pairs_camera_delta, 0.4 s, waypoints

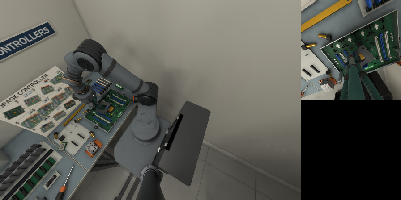R -404 48 764, -3 52 85, 21 -83 51, 5. Base. Camera 751, 0 -51 -86

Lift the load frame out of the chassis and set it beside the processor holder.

position x=-33 y=+25 z=-69 rotation rx=-0.2 ry=+0.5 rz=+0.4 grip=-4 | base forward=+0 left=+0 turn_left=+0.0
